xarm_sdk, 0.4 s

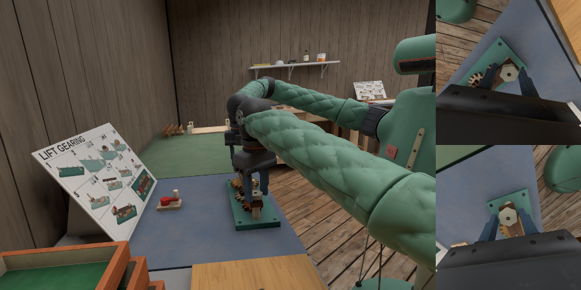R 696 -61 91, 0 0 -100, -100 5 0, 46. L 680 199 92, 0 0 -100, 80 60 0, 46. Base. Camera 760 763 380, 2 -97 -25, -100 0 -7
right.set_servo_cartesian([696.5, -60.5, 91.4, -179.8, -0.2, -92.7])
right.set_gripper_position(353)
left.set_servo_cartesian([679.6, 198.7, 91.6, 180.0, 0.1, 126.7])
left.set_gripper_position(359)
base.move(0.0, 0.0, 0.0)

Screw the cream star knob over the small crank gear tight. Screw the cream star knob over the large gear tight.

right.set_servo_cartesian([696.4, -60.8, 90.8, -179.9, -0.2, -51.8])
left.set_servo_cartesian([680.3, 198.8, 91.0, 179.7, 0.4, 167.7])
